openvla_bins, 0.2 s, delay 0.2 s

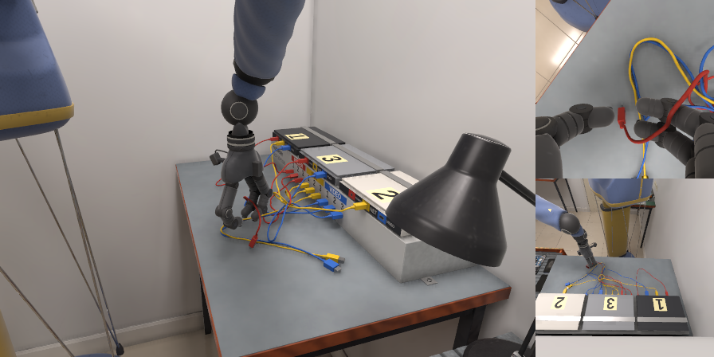R -54 99 843, 1 93 36, 57 -30 76, 23, tips 0 -24 159, 15 22 160, -15 22 160. Camera 464, -1 -93 -36

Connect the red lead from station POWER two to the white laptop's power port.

123 134 136 128 129 129 40 128 128 128 128 128 128 128 128 128
